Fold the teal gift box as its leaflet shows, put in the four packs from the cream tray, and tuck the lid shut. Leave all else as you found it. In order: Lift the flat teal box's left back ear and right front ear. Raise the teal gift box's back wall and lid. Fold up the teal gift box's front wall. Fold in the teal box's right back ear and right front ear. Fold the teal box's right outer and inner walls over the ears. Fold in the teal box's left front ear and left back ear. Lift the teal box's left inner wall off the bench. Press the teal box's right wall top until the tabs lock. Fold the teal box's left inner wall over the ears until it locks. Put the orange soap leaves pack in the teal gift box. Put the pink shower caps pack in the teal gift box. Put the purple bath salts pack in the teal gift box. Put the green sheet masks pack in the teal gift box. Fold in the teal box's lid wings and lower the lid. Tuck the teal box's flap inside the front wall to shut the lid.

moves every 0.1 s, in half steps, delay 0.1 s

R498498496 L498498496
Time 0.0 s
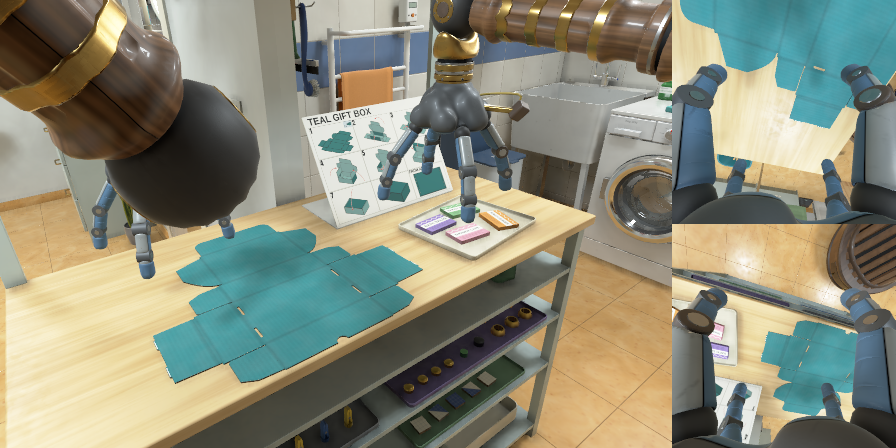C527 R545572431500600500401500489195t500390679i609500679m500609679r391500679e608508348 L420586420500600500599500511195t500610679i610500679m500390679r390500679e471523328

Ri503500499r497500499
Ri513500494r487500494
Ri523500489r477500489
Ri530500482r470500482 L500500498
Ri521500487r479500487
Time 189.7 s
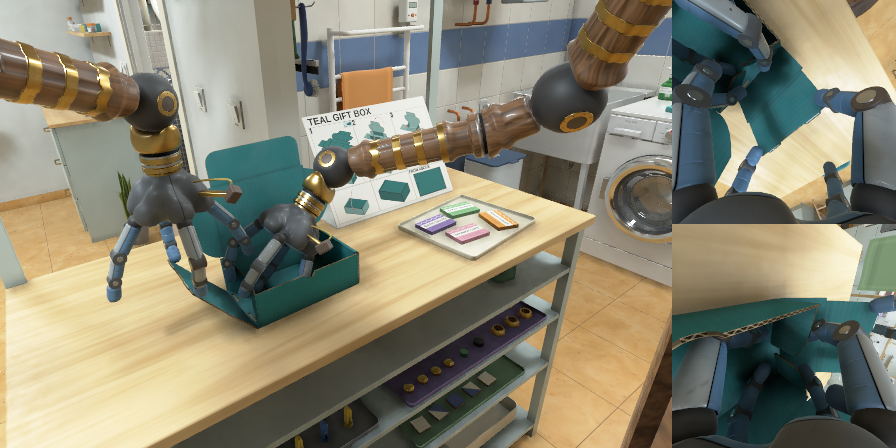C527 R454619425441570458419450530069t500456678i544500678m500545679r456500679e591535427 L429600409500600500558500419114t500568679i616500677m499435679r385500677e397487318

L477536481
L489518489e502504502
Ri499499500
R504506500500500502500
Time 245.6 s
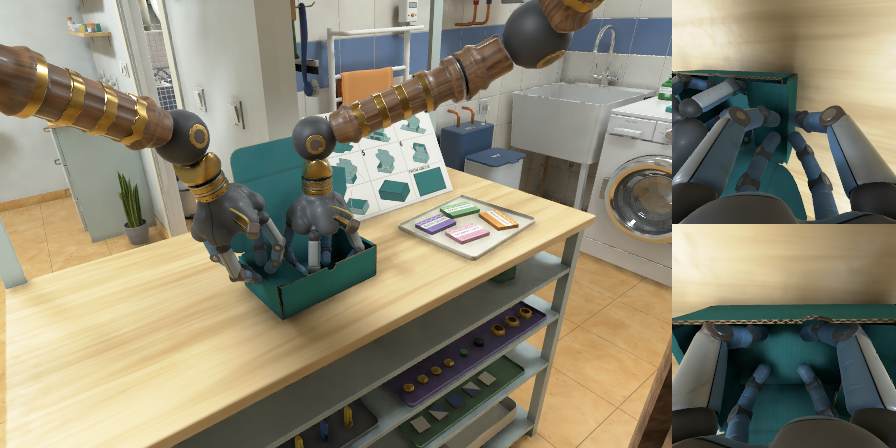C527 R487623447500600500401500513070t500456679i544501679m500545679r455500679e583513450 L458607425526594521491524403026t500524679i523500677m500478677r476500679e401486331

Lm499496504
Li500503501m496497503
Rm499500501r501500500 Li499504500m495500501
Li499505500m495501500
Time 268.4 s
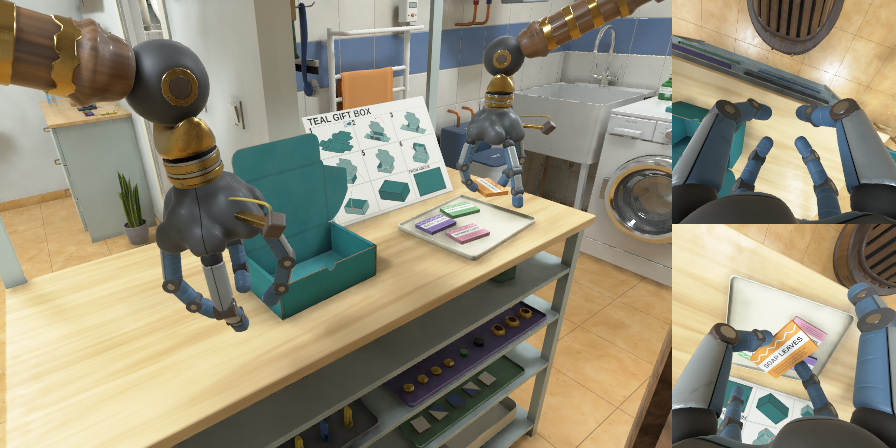C527 R583596494500600501403501477053t500465678i617500676m500537678r384500677e663473448 L465585368511599509514507401055t500537679i537500679m500462679r463500679e389472296

R412480436498510500500e460516523
R412482436500510500500e455518524
R414486436500510500500e451520524
R412492438498508500500
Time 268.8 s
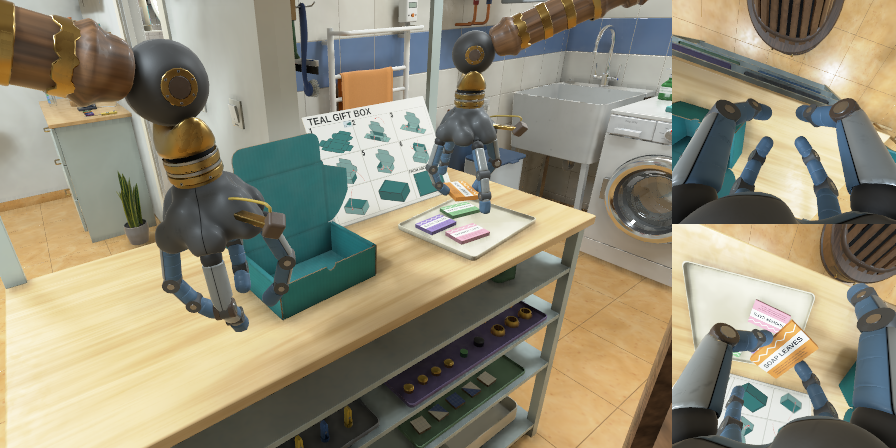C527 R564593480501600501401501485053t500465678i617500676m500537678r384500677e655476453 L465584368511599509514507401055t500537679i537500679m500462679r463500679e389472296

R408496441498508500500
R408496441500510502500
R410498440500508502500
R410498440500508500500e422532520
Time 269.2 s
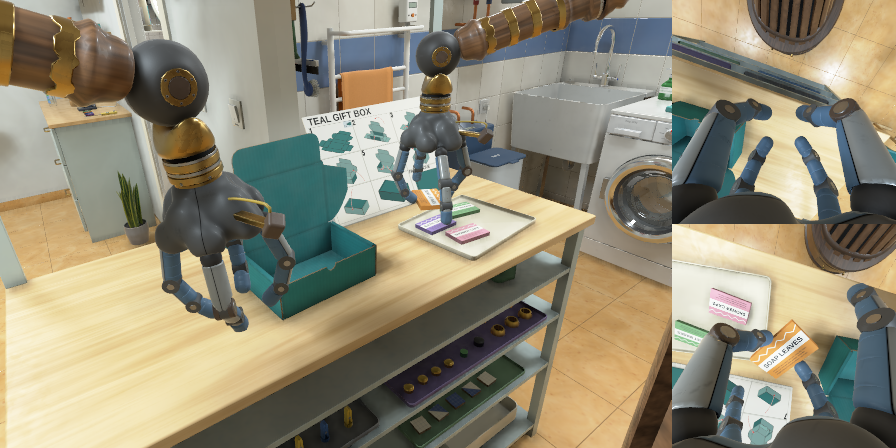C527 R544592468500600500400500492053t500465678i617500676m500537678r384500677e642483457 L465585368511599509514507401055t500537679i537500679m500462679r463500679e389472296

R408498441500510500500e414530519
R408500441500510500500
R410500442500508502500
R409504445500508502500
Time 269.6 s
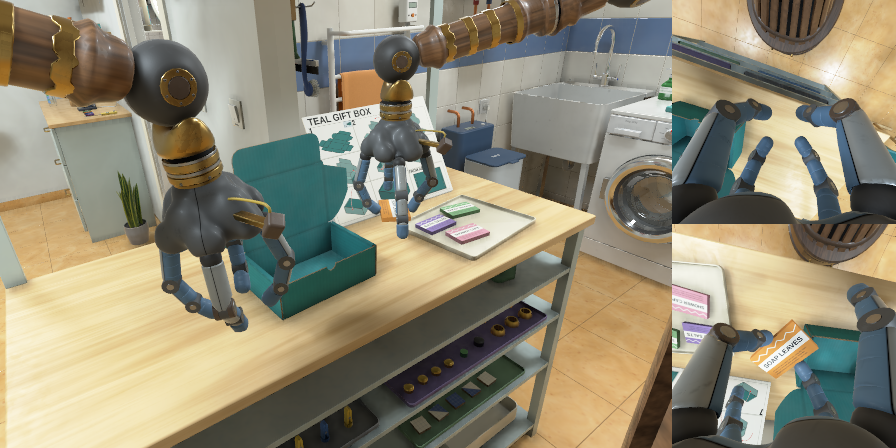C527 R523592455501600500400501499053t500465678i617500676m500537678r384500677e625491460 L465585368511599509514507401055t500537679i537500679m500462679r463500679e389472296

R409508447500508502500e403532500
R409510447500508500500e401530496
R407510449500510502500e400530490
R407514447500510502500e401530484
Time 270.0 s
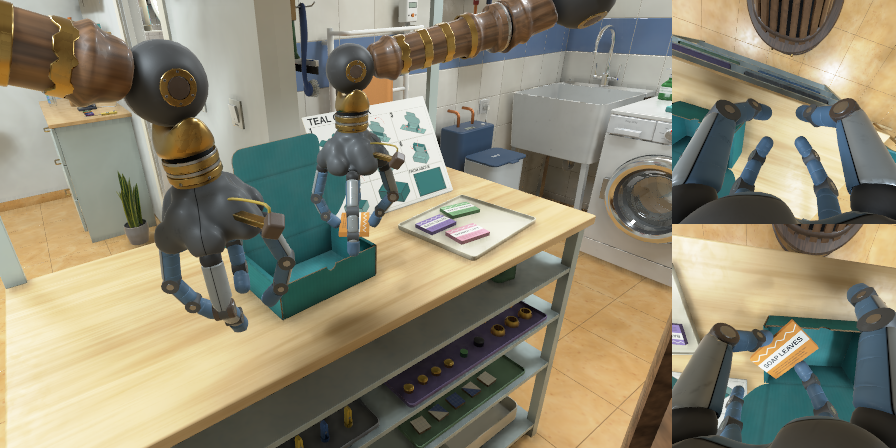C527 R502594444501600500400501506053t500465678i617500676m500537678r384500677e604498460 L465585368511599509514507401055t500537679i537500679m500462679r463500679e389472296

R416512452502508502500e407524483 L502498498
R450506470
R485500492
hold
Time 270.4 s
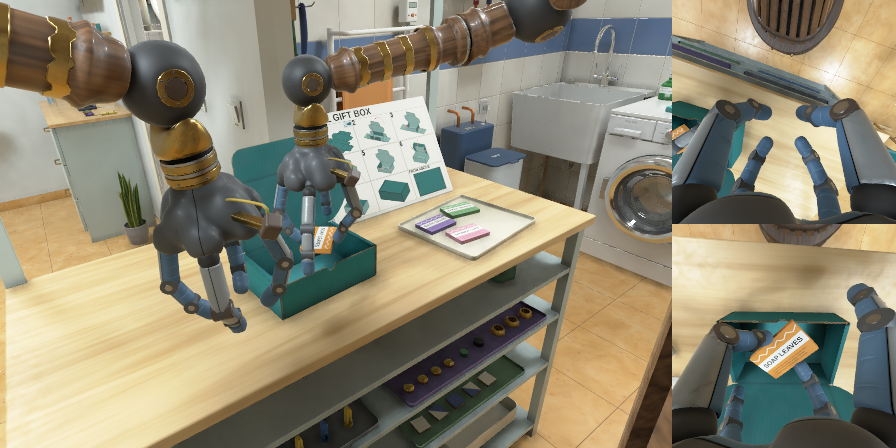C527 R487596436501600500401501511053t500465678i617500676m500537678r384500677e586503457 L464585368511599509514507401055t500537679i537500679m500462679r463500679e389472296

hold
hold
hold
hold
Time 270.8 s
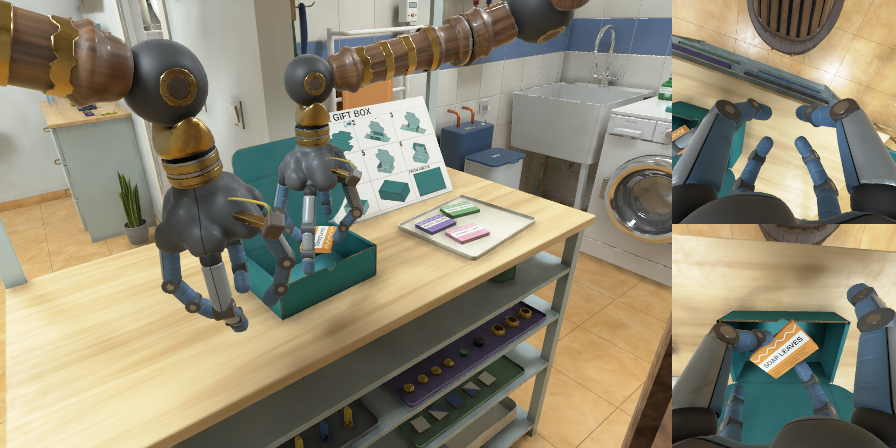C527 R487596436500600500401500511053t500465678i617500676m500537678r384500677e587503457 L465584368511599509514507401055t500537679i537500679m500462679r463500679e389472296

R502498502500502500500
hold
hold
R504500500
hold
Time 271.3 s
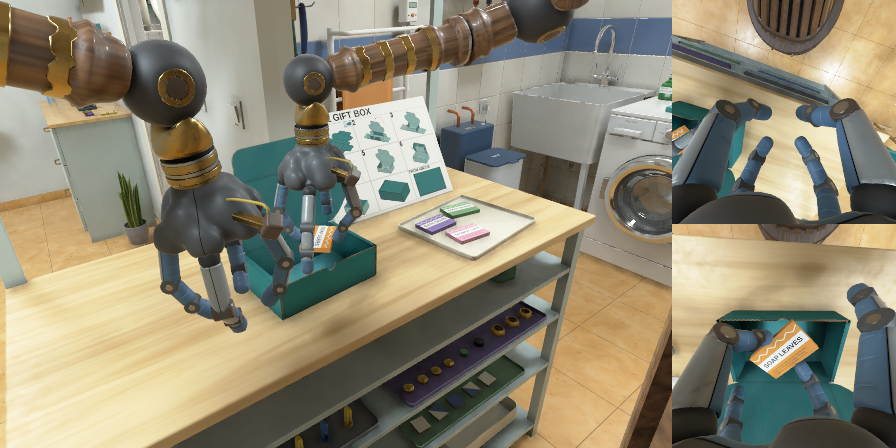C527 R487596436500600500401500512053t500465678i617500676m500537678r384500677e587503457 L465585368511599509514507401055t500537679i537500679m500462679r463500679e389472296

R502500502t500514494i502500499m501481492r497500498
R502504502t500521490m501470485
R502506502498500500500t500522489i501500500m501468484r499500499
Ri499500501r501500501
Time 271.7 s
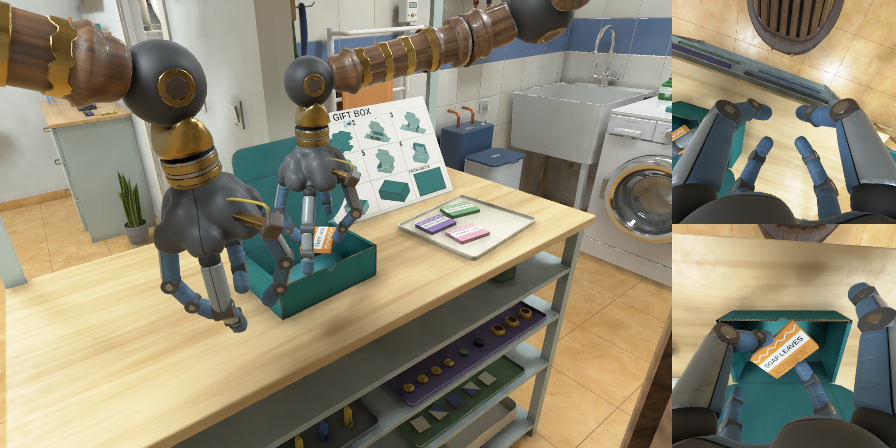C527 R487597437500600500401500512051t500466678i618500676m502536678r382500676e587503457 L465585368511599509514507401055t500537679i537500679m500462679r463500679e389472296

Ri498500501m499468484
Ri498500501r502500501
Rm498469484
Ri498500500r502500500
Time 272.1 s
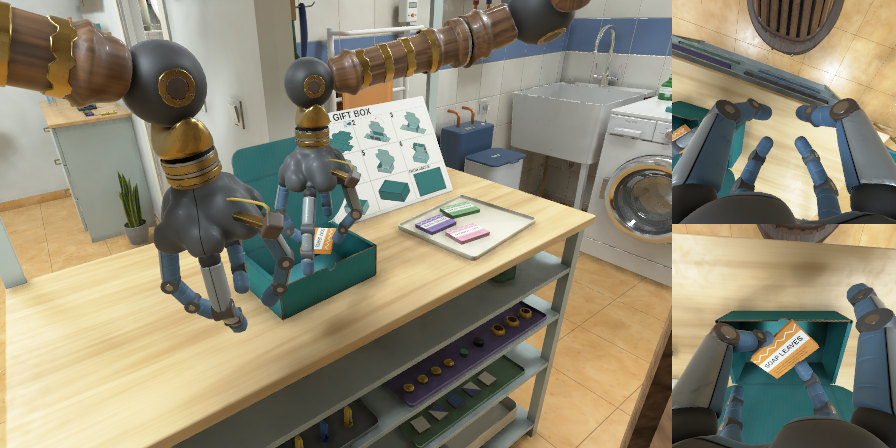C527 R487598437500600499401500512051t500466678i616500677m502536678r384500677e587504457 L465585368511599509514507401055t500537679i537500679m500462679r463500679e389472296

Ri486500505r514500505
Ri486500505m500469484r514500505
Ri486500505r514500505
Ri486500504r514500504
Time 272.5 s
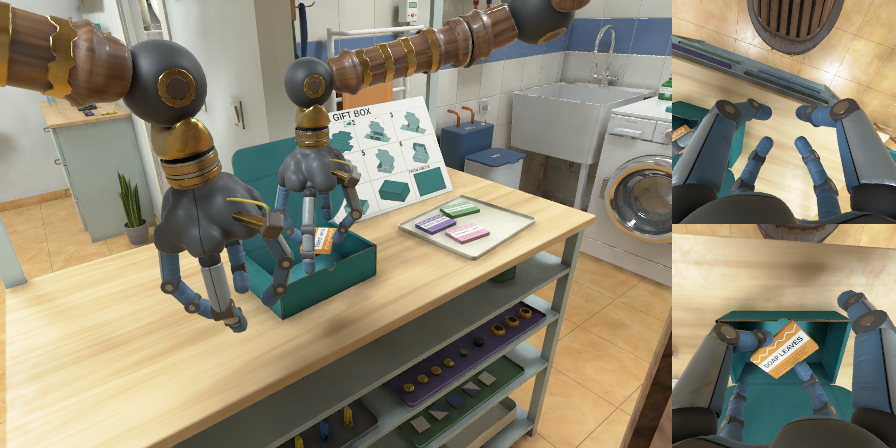C527 R487598437500600499401500512051t500466678i602500682m501536678r398500682e587504457 L465585368511599509514507401055t500537679i537500679m500462679r463500679e389472296

Ri486500503r514500503
Ri486500503r514500503
Ri486500502r513500502
Ri488500502r512500502
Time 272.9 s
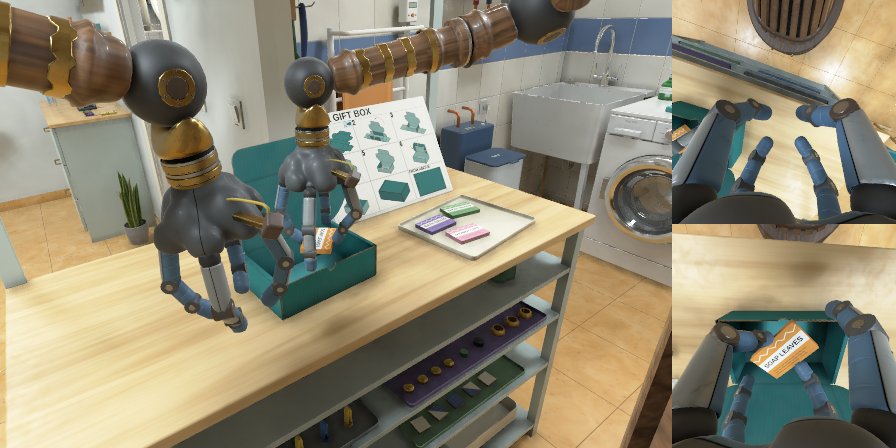C527 R487598437500600499401500512051t500466678i587500685m501536678r413500685e587504457 L465585368511599509514507401055t500537679i537500679m500462679r463500679e389472296

hold
hold
Ri490500501r499500498
Ri490500501
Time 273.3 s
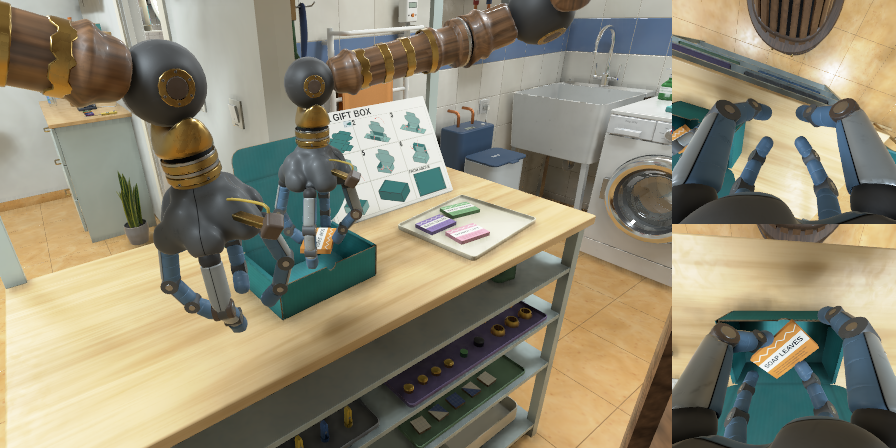C527 R487598437500600499401500512051t500466678i577500687m501536678r423500687e587504457 L465585368511599509514507401055t500537679i537500679m500462679r463500679e389472296

Ri490500501r499500498
Ri491500501r503500499
Ri491500501r505500499
Ri490500500r505500499
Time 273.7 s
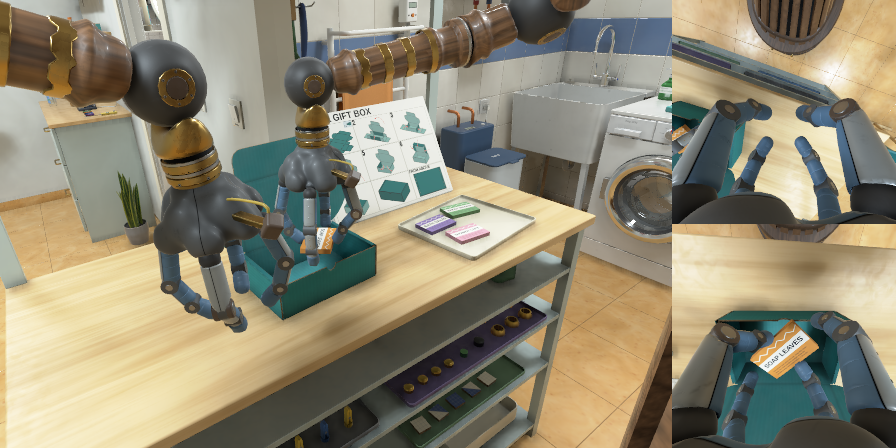C527 R487598437500600499401500512051t500466678i565500688m501536678r423500684e587504457 L465585368511599509514507401055t500537679i537500679m500462679r463500679e389472296

hold
hold
hold
R485522522
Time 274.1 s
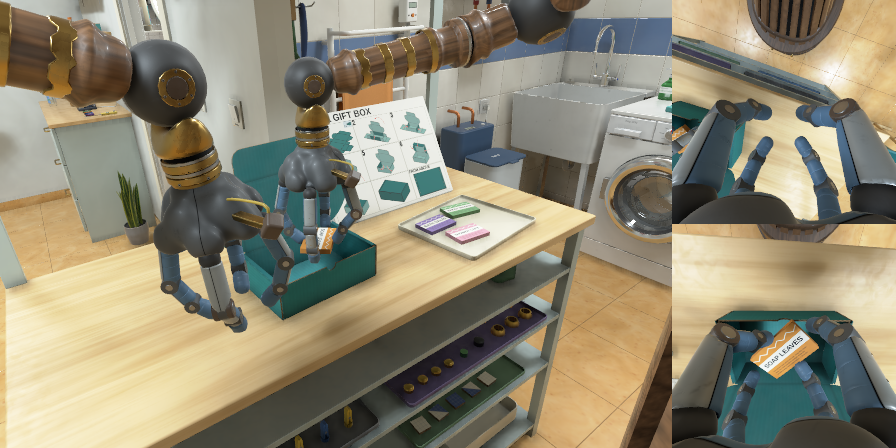C527 R487598437500600499401500512051t500466678i557500688m501536678r427500683e587504457 L465585368511599509514507401055t500537679i537500679m500462679r463500679e389472296

R469544542
R472556538
R483558524
R493558509e478518483
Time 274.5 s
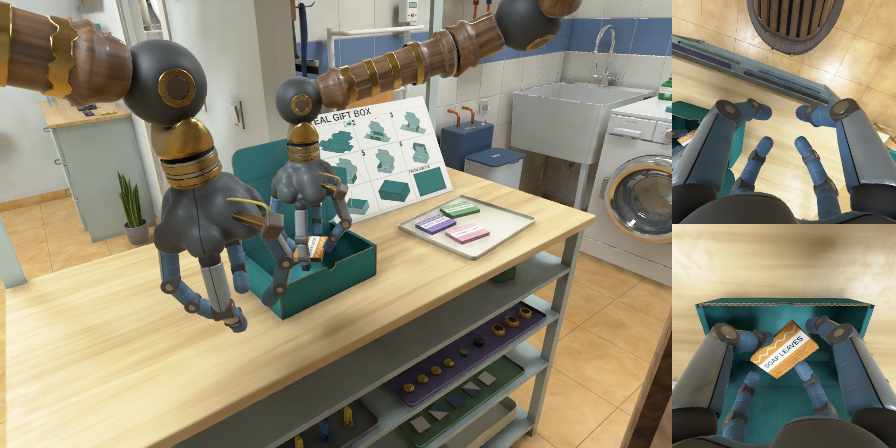C527 R481609444501600499401501512051t500466678i556500688m501536678r427500683e580507454 L464585368511599509514507401055t500537679i537500679m500462679r463500679e389472296

R500554502e484516484
R504546500e488518485
R504540498e490516485
R502530498
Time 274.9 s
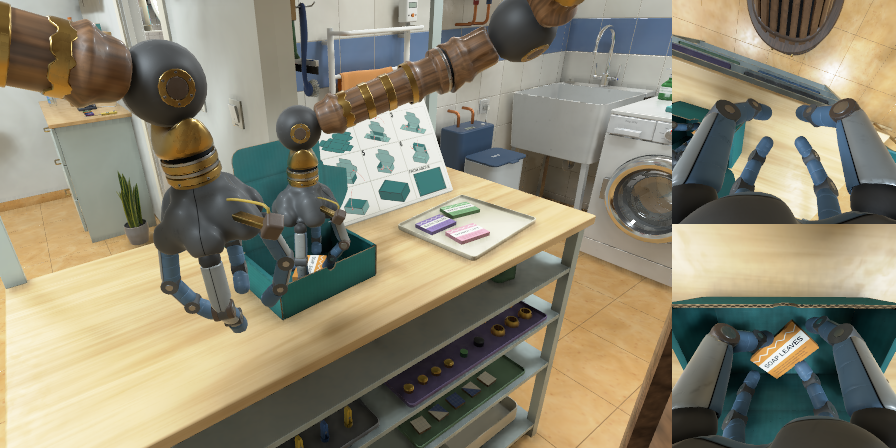C527 R481619445501600499401501512051t500466678i556500688m501536678r427500683e578510451 L465585368511599509514507401055t500537679i537500679m500462679r463500679e389472296

R502522500
R504516500i492501500r505500499
Ri493501501
Rr505500499
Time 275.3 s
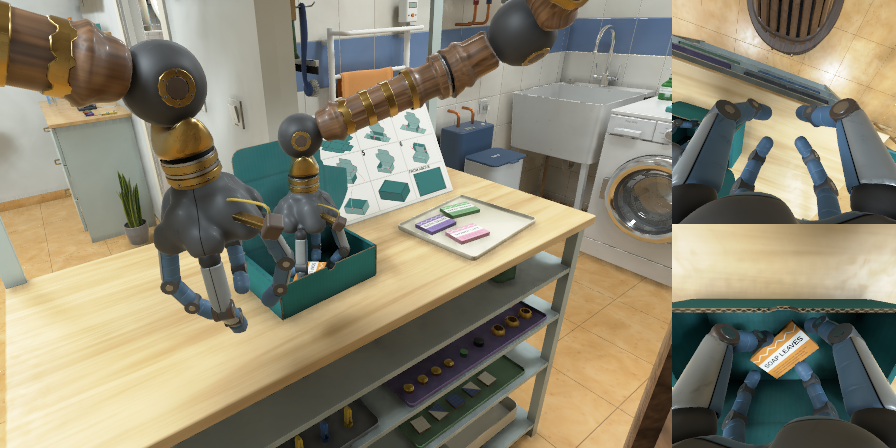C527 R481622444500600497401500511051t500466678i554499688m501536678r430500683e577512450 L465585368511599509514507401055t500537679i537500679m500462679r463500679e389472296

Rr504500499
Rt500499498i498500499m500495497r502500498
Rt500489500i506501499m499506499
Rt500490499i506502499r502500498
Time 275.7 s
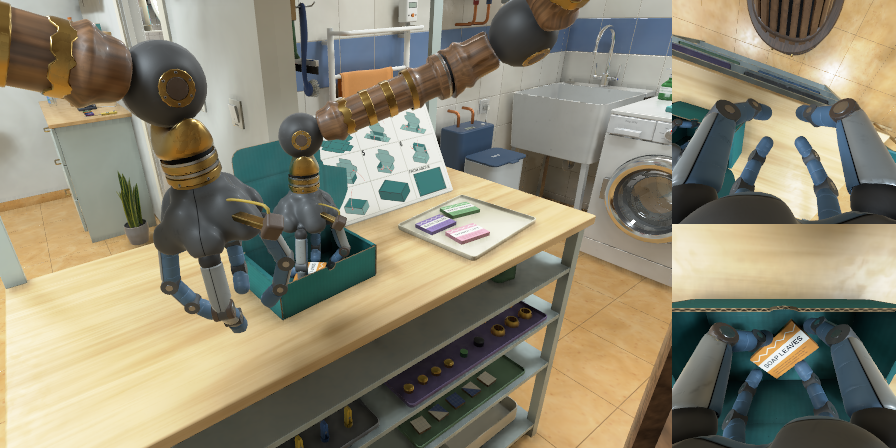C527 R481622444499600496401500512053t500463678i554499688m501536678r435500681e578512450 L465585368511599509514507401055t500537679i537500679m500462679r463500679e389472296

Rt500488500i506502499m498507500r502500498
Rt500497501i506503498m500506501r501501498
Rt500502501m500503501r500501498
hold
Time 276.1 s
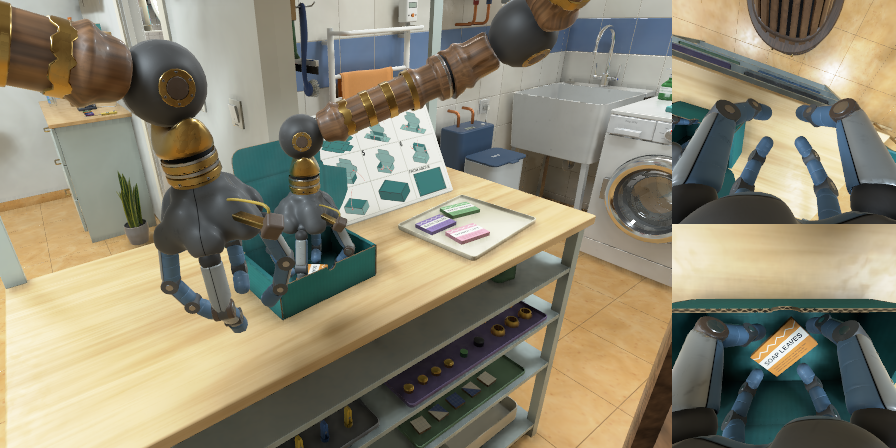C527 R481623445500600497401500512071t500454678i557500684m500544678r438500678e578512450 L465585368511599509514507401055t500537679i537500679m500462679r463500679e389472296

hold
hold
hold
R502476500
R504444500
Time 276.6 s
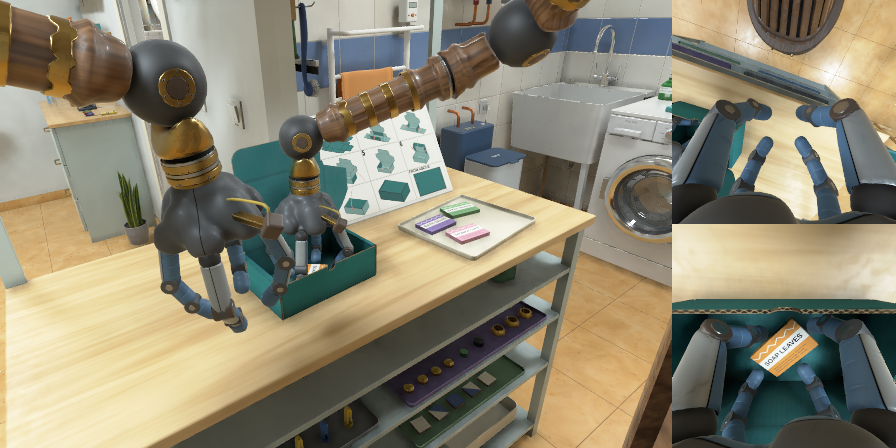C527 R481622445500600498401500512069t500456678i559501684m500545678r438500678e578512450 L465585368511599509514507401055t500537679i537500679m500462679r463500679e389472296

R505412495t500501501i499498500r500500501e512464529
R511398493i500498498m500500501e516456534
R531404492502504500500t500500501i505499498e534464530
R558422493500512500500t500499500e557478521
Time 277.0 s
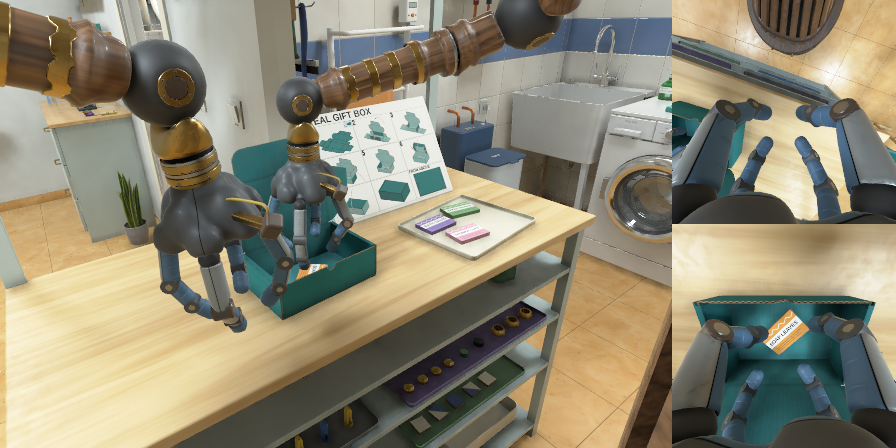C527 R482603444499600500401499512069t500457679i560500683m500545678r438500679e582505455 L464585368511599509514507401055t500537679i537500679m500462679r463500679e389472296

R587448503498518498500i504500498e584490512
R609470517498524498500i502500498e603496504
R618482528498530498500i500500498e612498496
R617488534498530498500i498500498e612496490
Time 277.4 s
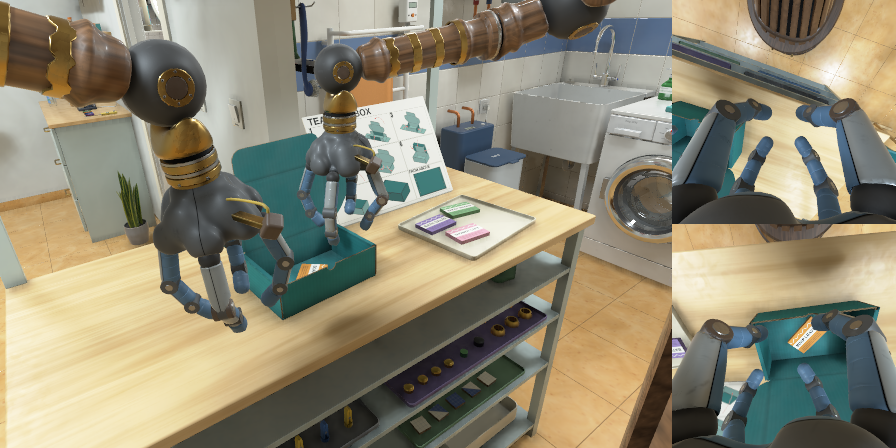C527 R502593446499600500404499527070t500456679i565500681m500545679r438500679e601502458 L465584368511599509514507401055t500537679i537500679m500462679r463500679e389472296

R612494545500532498500i497500498e605494485
R609498555500532498500e600492480
R608498559500532498500e596490474
R606500560498534498500e587488471
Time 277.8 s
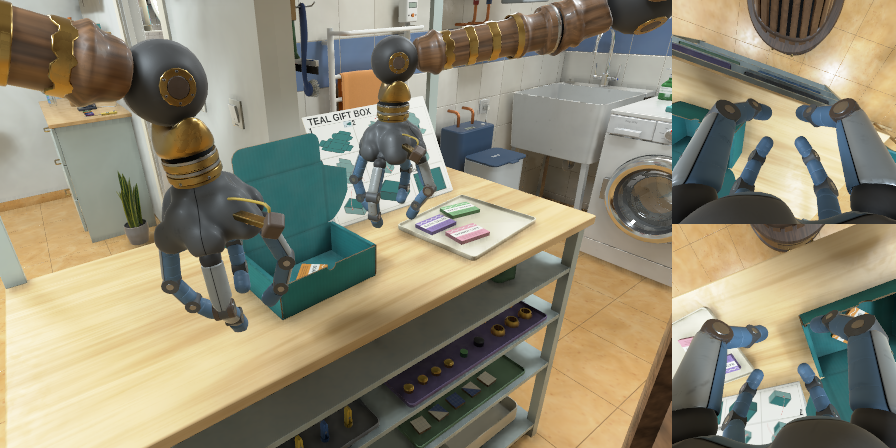C527 R526592456499600500413499550070t500455679i562500679m500545679r438500679e626501454 L465584368511599509514507401055t500537679i537500679m500462679r463500679e389472296

R604502562500534498500e581490470
R603506564500532498500e573492469
R601514564500532498500e564494466
R599520565500532500500e554498465
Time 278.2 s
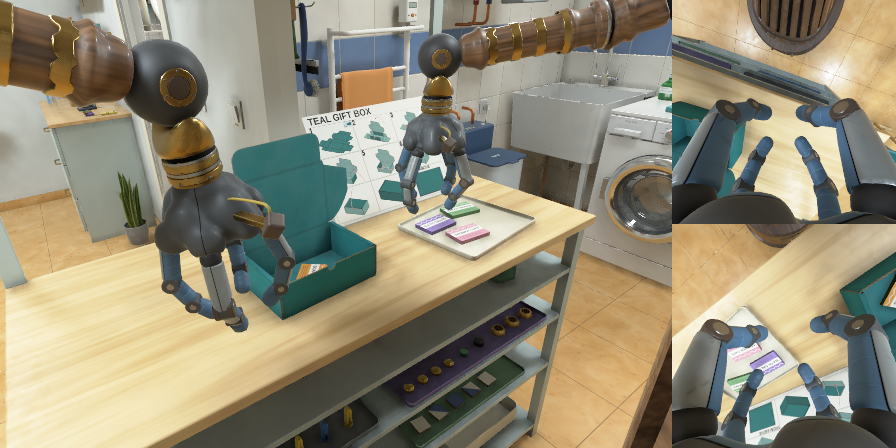C527 R549593471499600500429500570070t500455679i562500679m500545679r438500679e646499447 L465584368511599509514507401055t500537679i537500679m500462679r463500679e389472296

R596524563500532500500e546500468
R590528560502530498500e535504472
R572546548502524498500e517514476
R551560534502516500500e502522482
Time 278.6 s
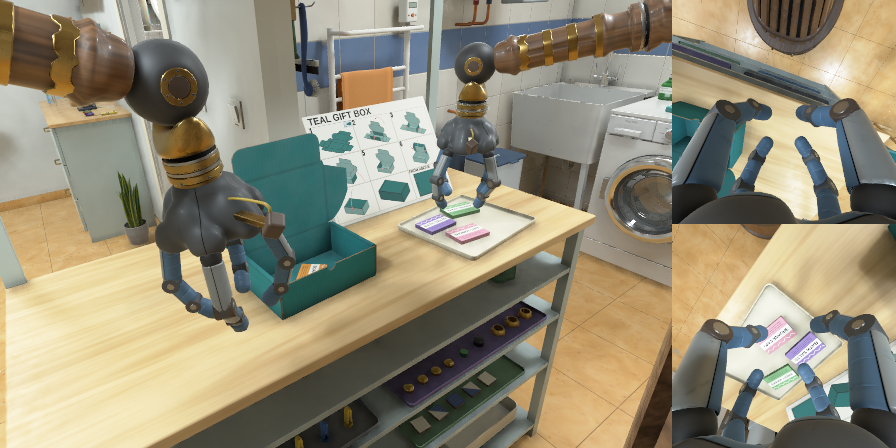C527 R569600484500600499447500585070t500455679i562500679m500545679r438500679e658499439 L465584368511599509514507401055t500537679i537500679m500462679r463500679e389472296

R526540517502508500500
R506512501
hold
hold
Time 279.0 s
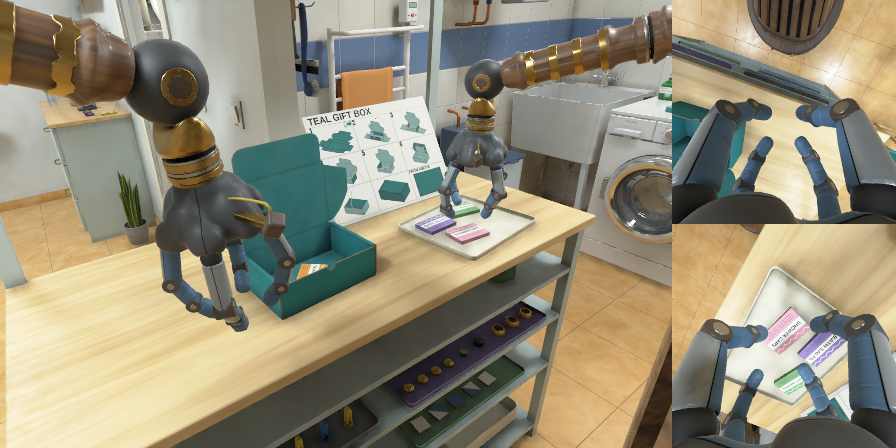C527 R574607488500600500452500588070t500455679i562500679m500545679r438500679e658502436 L465584368511599509514507401055t500537679i537500679m500462679r463500679e389472296

hold
R502498498
hold
R500498496
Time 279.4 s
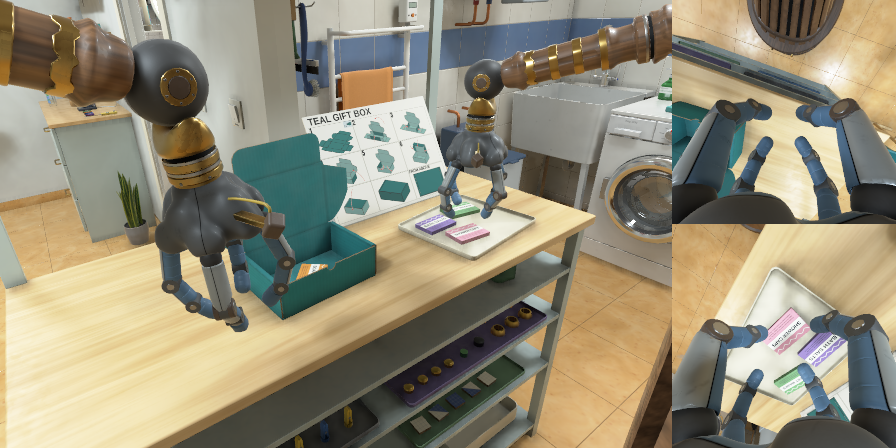C527 R575607488500600500452500588070t500455679i562500679m500545679r438500679e659502436 L465584368511599509514507401055t500537679i537500679m500462679r463500679e389472296

hold
hold
hold
R500504498t500502499i568500490m500497499r432500490
R500512498t500505498i579500483m500493498r421500483
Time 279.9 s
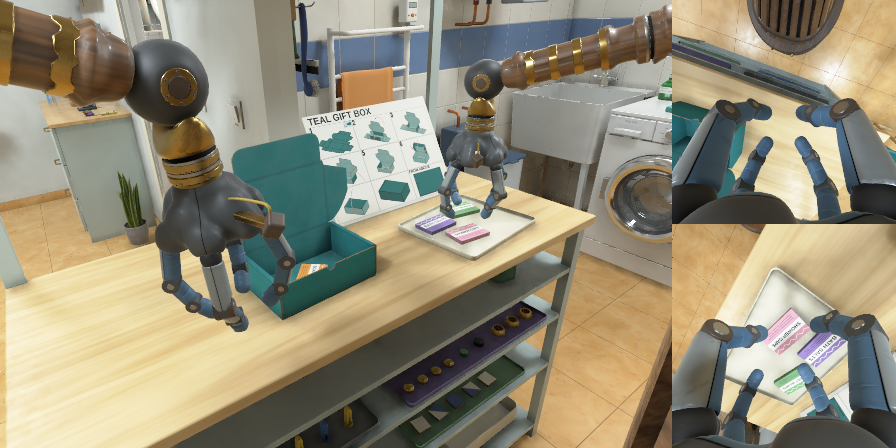C527 R574607488500600500452500588069t500456679i565500680m500545679r435500679e658502436 L465584368511599509514507401055t500537679i537500679m500462679r463500679e389472296

R500516498t500501500i567500476m500498500r434500476
R500516498t500503500i524500485m500496499r476500486
R502514496t500498501i510500492m500503501r490500492
R502514496
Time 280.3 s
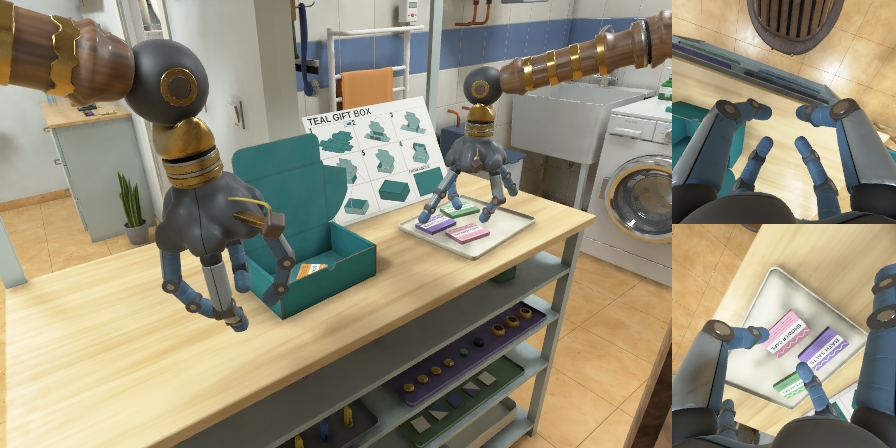C527 R574611488500600500452500587062t500458678i642500661m500541678r358500661e657504435 L465584368511599509514507401055t500537679i537500679m500462679r463500679e389472296

R500514498
R500514498
R500514498
R500516498
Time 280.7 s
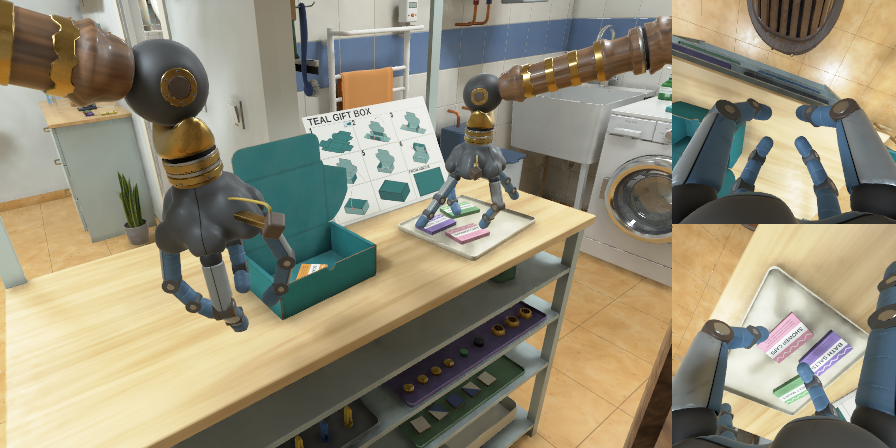C527 R574614487500600500452500587066t500457679i646500657m500543679r354500658e656505435 L465584368511599509514507401055t500537679i537500679m500462679r463500679e389472296

R502516498
R502516496
R500518496
R500522496
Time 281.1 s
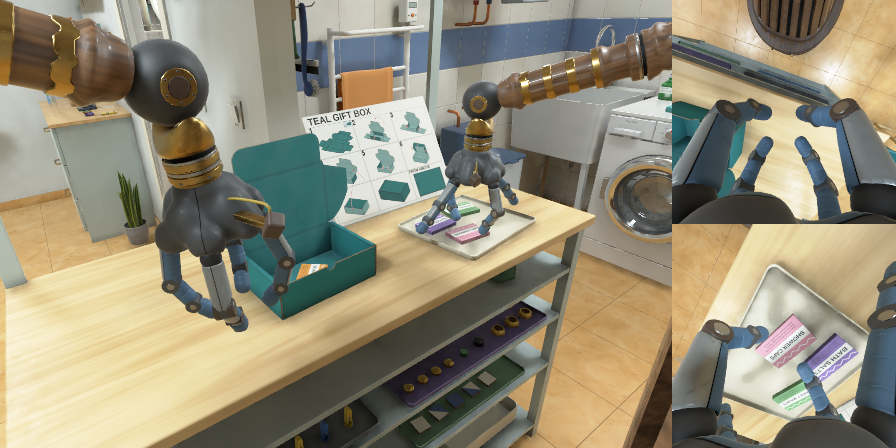C527 R574618487500600500452500588066t500457679i646500657m500543679r354500657e655507434 L465584368511599509514507401055t500537679i537500679m500462679r463500679e389472296

R500524498
R500522498e487506506
R502512498
hold
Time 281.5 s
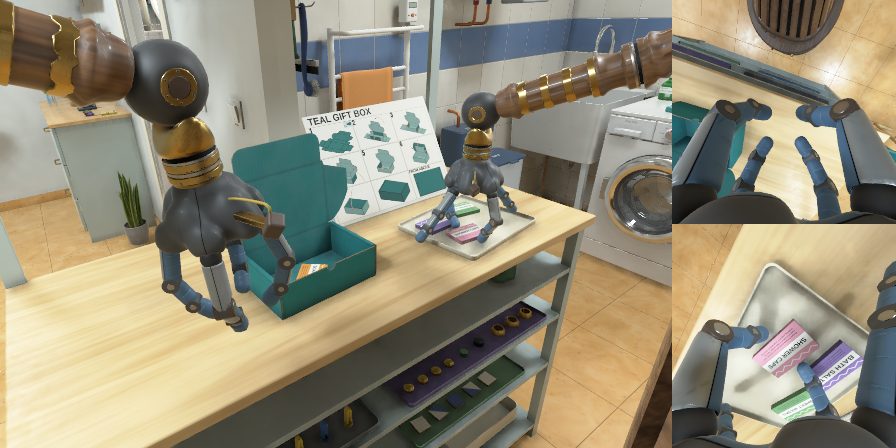C527 R574623487500600500452500588066t500457678i646500657m500543678r354500657e653509434 L465584368511599509514507401055t500537679i537500679m500462679r463500679e389472296

hold
hold
Rt500504501m500496501
Rt500510501m500490501
Rt500512500m500489500
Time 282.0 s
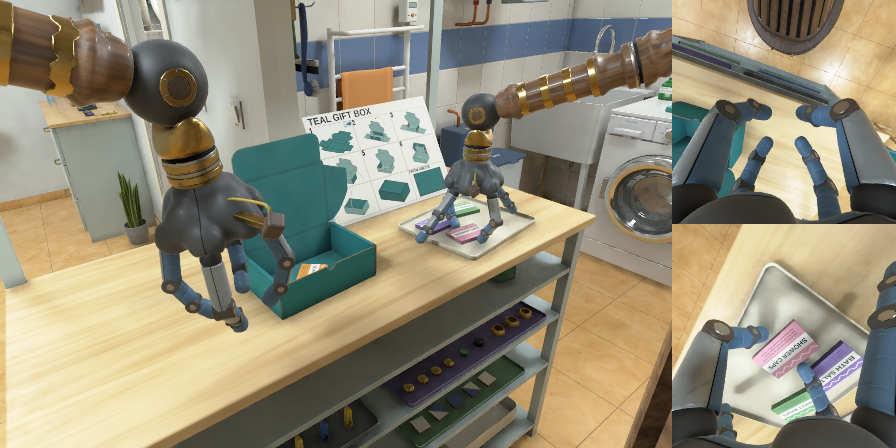C527 R574623487500600500452500588066t500458679i646500657m500543679r354500657e653509434 L465585368511599509514507401055t500537679i537500679m500462679r463500679e389472296

Rt500511500m500488500
Rt500502498i499500501m500495498r501500501
Rt500505496i496500504m500491495r506500505
Rt500508495i491500507m500488494r508500506
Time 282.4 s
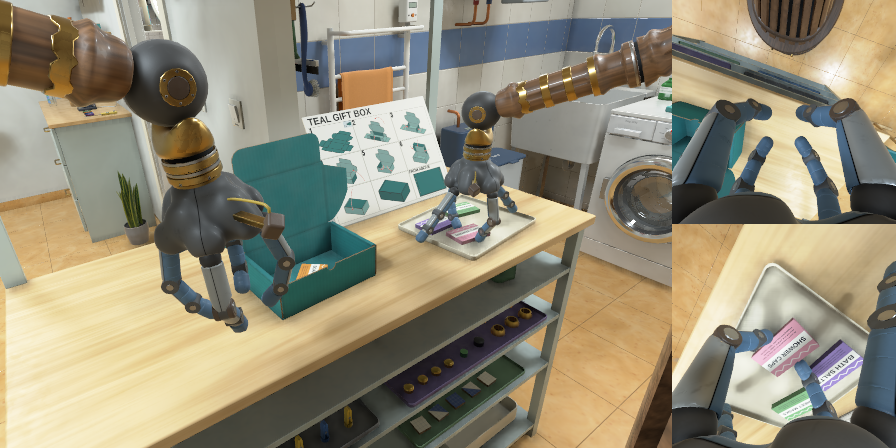C527 R574623487500600500452500588054t500464680i646500658m500537680r355500658e653509434 L465585368511599509514507401055t500537679i537500679m500462679r463500679e389472296

Ri491500507r508500506
Ri492500506r508500506
Ri492500506r508500505
Ri492500505r508500505
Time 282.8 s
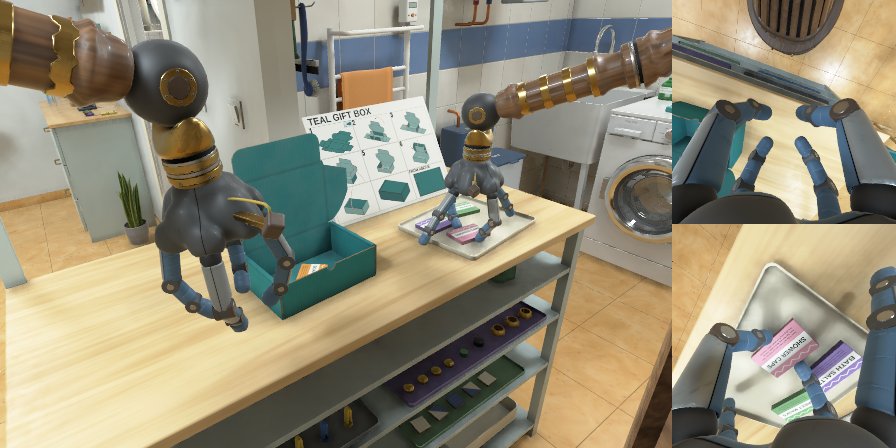C527 R574623487500600500452500588053t500464679i635500666m500537678r365500666e653509434 L465584368511599509514507401055t500537679i537500679m500462679r463500679e389472296

Ri492500505r508500505
R500498498i492500505r508500504
R500488498i492500505r508500504
R500470498i493500504r506500504
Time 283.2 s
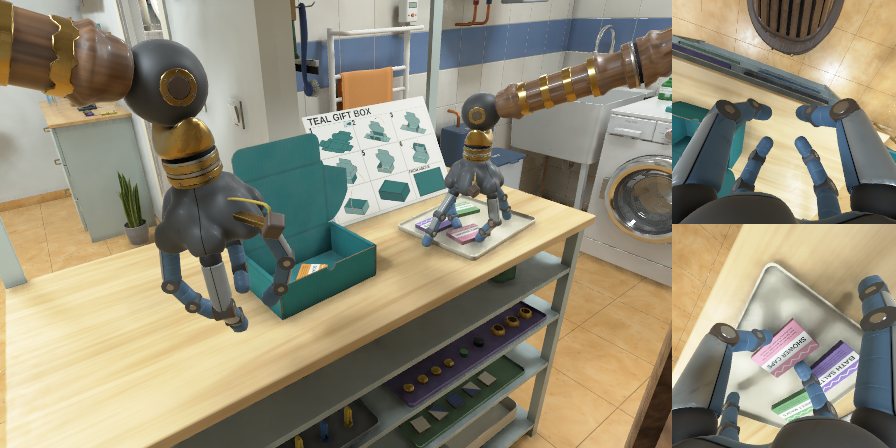C527 R574623487500600500452500588053t500464679i626500672m500536678r374500671e653509434 L465585368511599509514507401055t500537679i537500679m500462679r463500679e389472296

R502452500
R500434498r505500503
R497416494i498500501r506500503e520464514
R486414488500496500500e513462521
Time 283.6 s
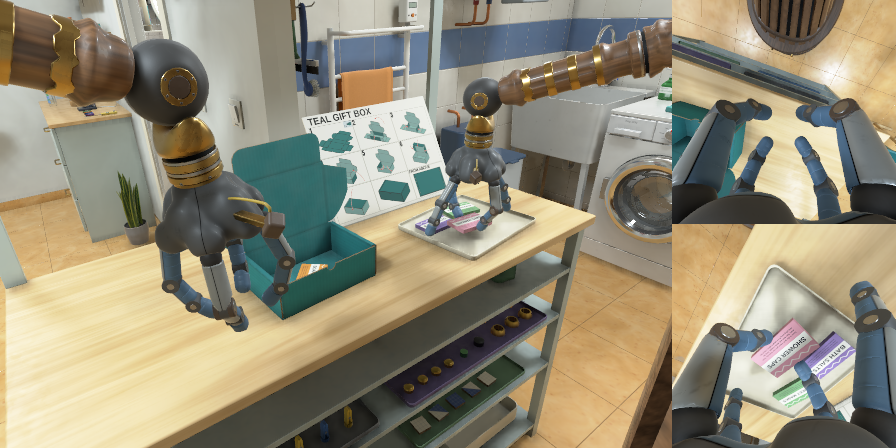C527 R574614487500600500452500587053t500464678i620500676m500537679r380500675e657505434 L465584368511599509514507401055t500537679i537500679m500462679r463500679e389472296

R469428476498488500500
R445448460498482500500
R425464449500476498500
R416474440500472498500e452496538
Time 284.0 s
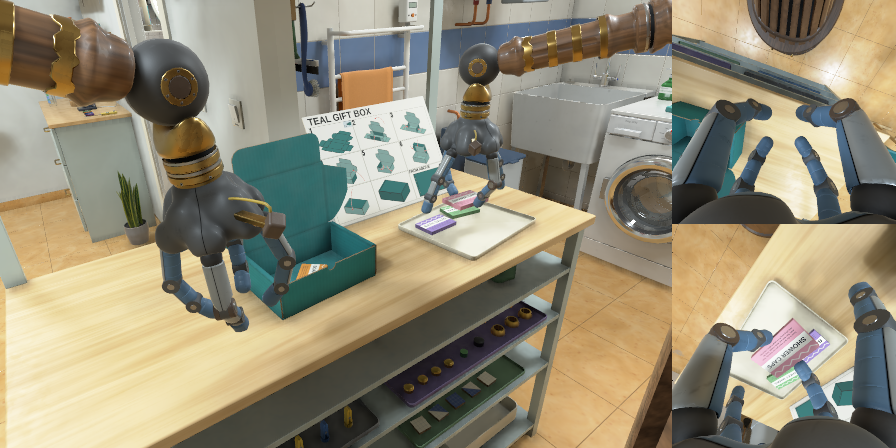C527 R567598482499600500445499583053t500464678i619500676m500537679r384500677e658499438 L465584368511599509514507401055t500537679i537500679m500462679r463500679e389472296

R414476438498472500500e446498539
R414480438498472500500e442502537
R412486438500470500500e434506536
R412490440500470500500e425508533
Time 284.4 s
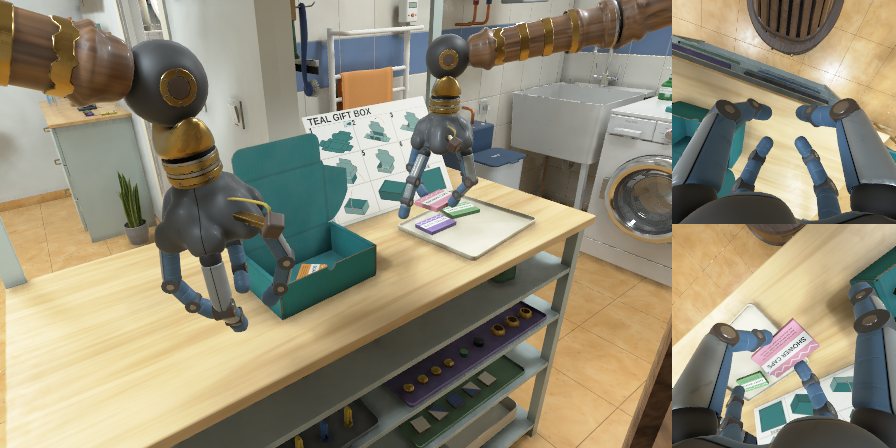C527 R548593470500600500428500570053t500464678i619500676m500537679r384500677e647499446 L465585368511599509514507401055t500537679i537500679m500462679r463500679e389472296

R410494442498472502500e421508532
R409498445498472502500
R411500444500472500500
R411500444500472500500
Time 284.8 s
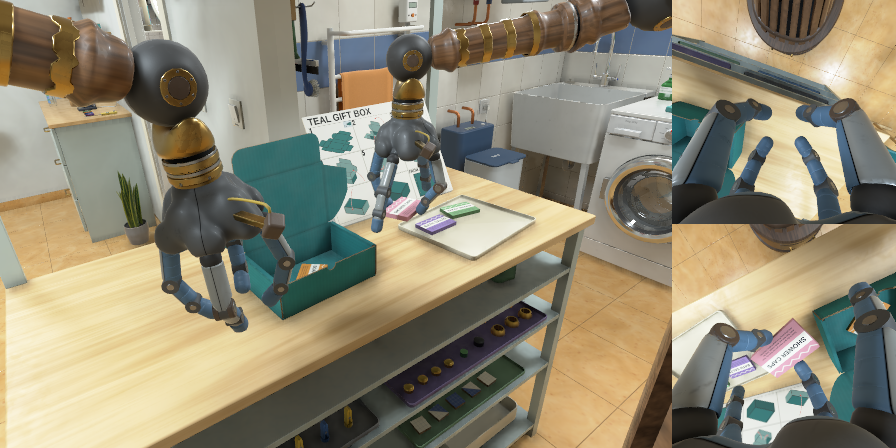C527 R528592457500600499414500552053t500464678i619500676m500537679r384500677e630500453 L465585368511599509514507401055t500537679i537500679m500462679r463500679e389472296

R409502445500472502500
R409506447500472502500e401506514
R409510451500472502500e397502511
R408514453500472502500e396504503
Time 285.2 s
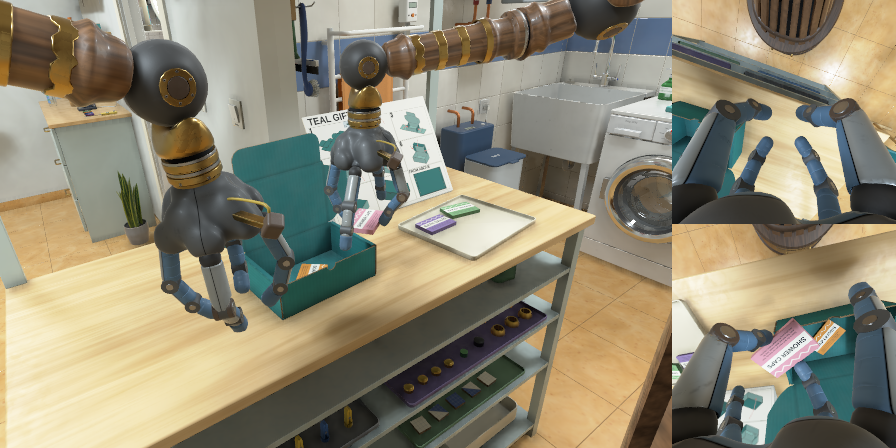C527 R505593444501600499404501529053t500464678i619500676m500537679r384500677e603503458 L465584368511599509514507401055t500537679i537500679m500462679r463500679e389472296

R408516453500472502500e395506497
R431512462500478502500
R470504482
hold
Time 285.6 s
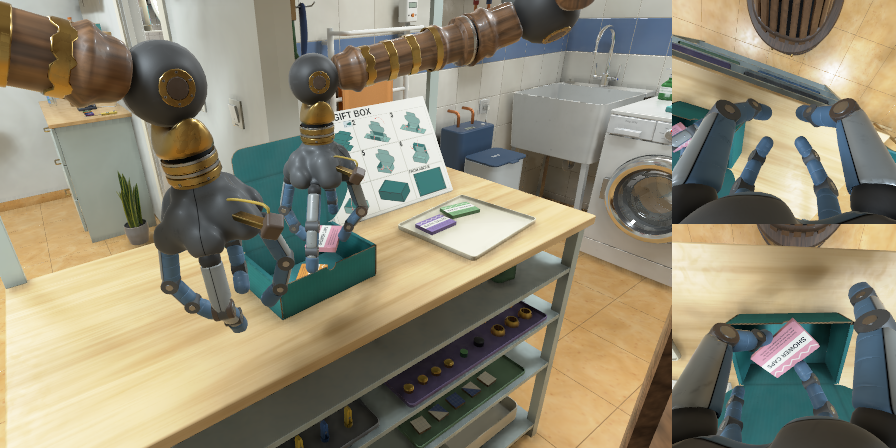C527 R487597436501600500401501512053t500464678i619500676m500537679r385500677e587504457 L464585368511599509514507401055t500537679i537500679m500462679r463500679e389472296

R506498501
R506498501500500502500
hold
hold
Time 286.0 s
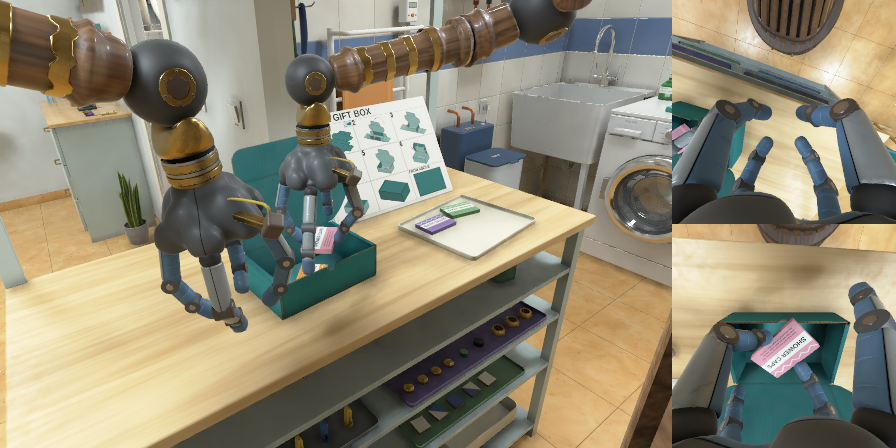C527 R488596436500600500401500512053t500464678i619500676m500537679r385500677e588504457 L465584368511599509514507401055t500537679i537500679m500462679r463500679e389472296

R500500502
R502500502
hold
hold
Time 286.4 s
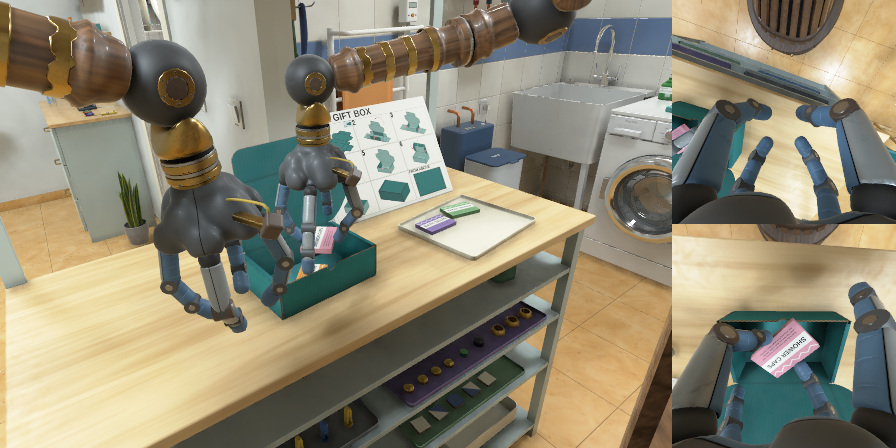C527 R488597436500600500401500512053t500464678i619500676m500537679r385500677e588504457 L464585368511599509514507401055t500537679i537500679m500462679r463500679e389472296

hold
R500502502t500514494i501500499m500480491r497500498
R498506504t500521490m500469484r496500498
Rt500522489i500500499m500467483r498500499
Rt500522489i498500501r501500500
